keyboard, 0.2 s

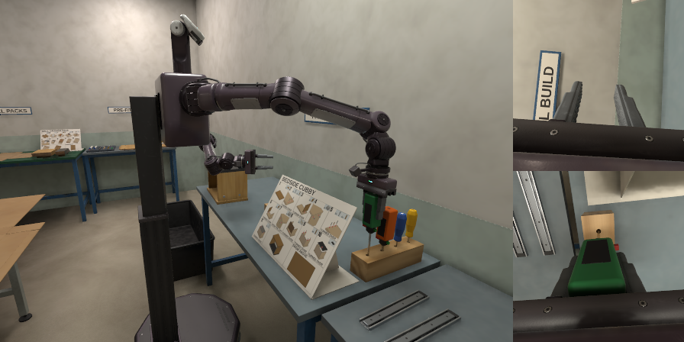R 371 335 780, -1 100 -1, -42 1 91, 42. L 66 259 1203, 100 0 -10, 0 100 0, 40. Base. Camera 556, 0 24 97, 100 0 0

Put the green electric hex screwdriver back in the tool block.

R> a1 f1 x10
